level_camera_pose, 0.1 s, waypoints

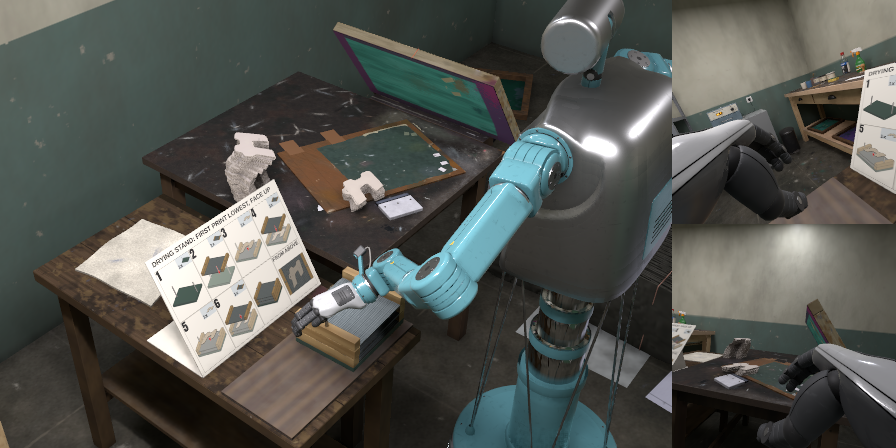R 564 1302 1991, -71 67 -23, -61 -41 67, 55, tips 15 11 124, 21 82 126, 4 82 126. L -53 1303 1370, -52 85 11, 69 34 64, 40, tips 15 -19 125, 22 -74 125, 5 -75 125. Base. Camera 1500, 0 60 80, 100 -1 0
R641826748429567477439459567055t500500500i500500500m500500500 L487826592448585511569534564040t500500500i500500500m500500500 B500500500

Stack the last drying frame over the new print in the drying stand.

done
